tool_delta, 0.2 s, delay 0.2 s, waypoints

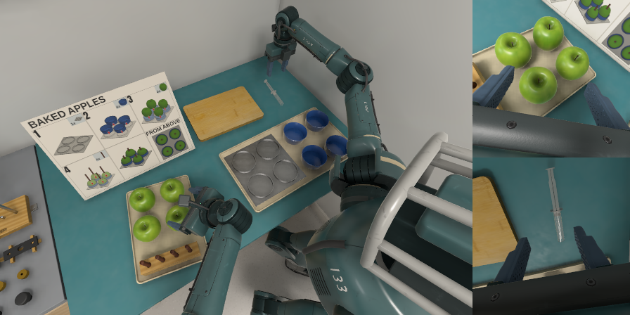R 179 638 795, 0 100 -1, 89 1 46, 60. L -135 625 207, -68 66 32, 43 1 90, 96. Base. Camera 774, 2 86 51, 100 -2 0

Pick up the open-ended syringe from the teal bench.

R517534544498501511500 L506500504498513501500 B500500500
